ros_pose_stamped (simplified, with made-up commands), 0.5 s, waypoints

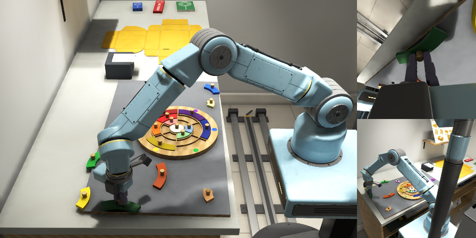R 636 213 49, 0 0 -100, 87 -50 0, 13. Base. Camera 468 958 859, 2 -81 -58, -100 -2 0
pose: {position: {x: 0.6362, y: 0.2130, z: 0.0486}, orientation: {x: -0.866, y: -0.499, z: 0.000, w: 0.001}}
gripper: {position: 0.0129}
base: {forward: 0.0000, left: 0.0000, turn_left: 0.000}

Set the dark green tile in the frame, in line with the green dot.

pose: {position: {x: 0.5878, y: 0.1488, z: 0.1085}, orientation: {x: -0.980, y: -0.198, z: -0.002, w: 0.005}}
gripper: {position: 0.0002}
base: {forward: 0.0000, left: -0.0001, turn_left: 0.000}
